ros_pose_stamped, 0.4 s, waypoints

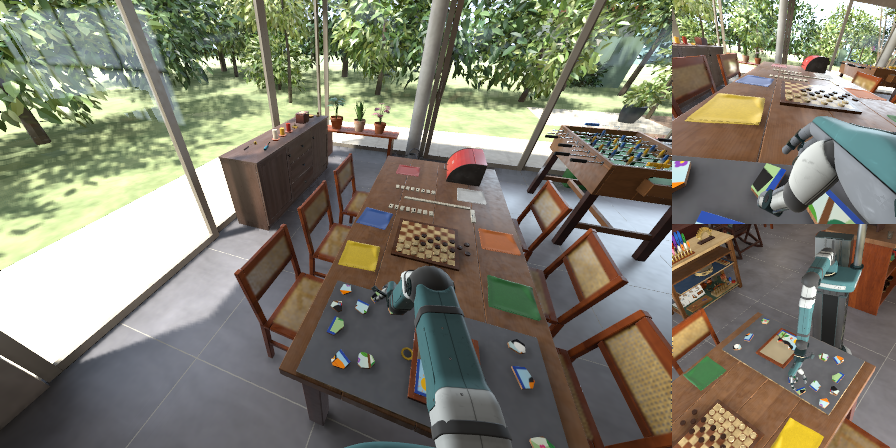R 739 61 821, 31 45 -84, 84 -54 2, 42, tips 15 8 124, 15 85 126, 6 44 74. Base. Camera 26 183 1744, 79 9 -61, 11 -99 0
pose: {position: {x: 0.7388, y: 0.0615, z: 0.8211}, orientation: {x: -0.841, y: -0.462, z: -0.253, w: 0.126}}
gripper: {position: 0.0416}
thumb: {thumb_x: 0.0150, thumb_y: 0.0079, thumb_z: 0.1243}
index: {index_x: 0.0146, index_y: 0.0854, index_z: 0.1256}
middle: {middle_x: 0.0065, middle_y: 0.0436, middle_z: 0.0741}
base: {forward: 0.0000, left: 0.0000, turn_left: 0.000}

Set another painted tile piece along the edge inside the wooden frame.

pose: {position: {x: 0.7442, y: 0.0719, z: 0.7909}, orientation: {x: -0.840, y: -0.435, z: -0.292, w: 0.140}}
gripper: {position: 0.0369}
thumb: {thumb_x: 0.0150, thumb_y: 0.0115, thumb_z: 0.1243}
index: {index_x: 0.0147, index_y: 0.0824, index_z: 0.1256}
middle: {middle_x: 0.0065, middle_y: 0.0436, middle_z: 0.0742}
